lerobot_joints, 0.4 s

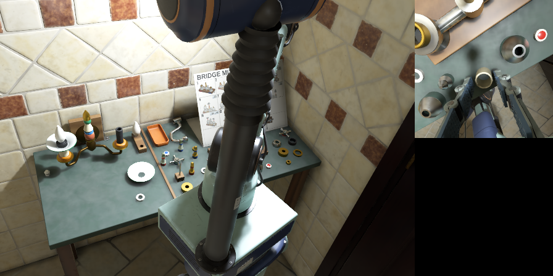R joints 58 50 1 124 -4 7 -21, 233 -311 50, 0 0 -100, -54 -84 0, 41. Torso joints 423. Base. Camera -355 473 1049, 53 -52 -67, -64 -76 9
{"j1.pos": 57.8, "j2.pos": 49.7, "j3.pos": 0.8, "j4.pos": 123.7, "j5.pos": -4.2, "j6.pos": 6.5, "j7.pos": -20.7, "grip.pos": 30, "t1.pos": 422.5, "forward.pos": 0.0, "left.pos": 0.0, "turn_left.pos": 0.0}

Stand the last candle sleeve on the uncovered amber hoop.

{"j1.pos": 57.6, "j2.pos": 52.2, "j3.pos": 0.7, "j4.pos": 122.6, "j5.pos": -4.3, "j6.pos": 5.2, "j7.pos": -20.6, "grip.pos": 19, "t1.pos": 422.6, "forward.pos": 0.0, "left.pos": 0.2, "turn_left.pos": 0.0}
